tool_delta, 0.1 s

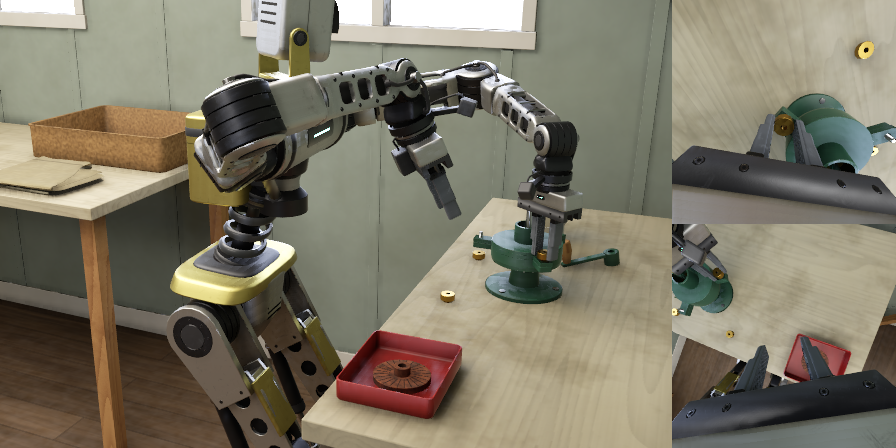R 172 362 1162, 42 91 7, 16 0 -99, 46. L 384 510 1356, 0 100 0, -54 0 84, 26. Base. Camera 1425, 0 32 95, 100 0 0

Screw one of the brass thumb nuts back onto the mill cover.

R500500500 L500500500500500551487 B500500500
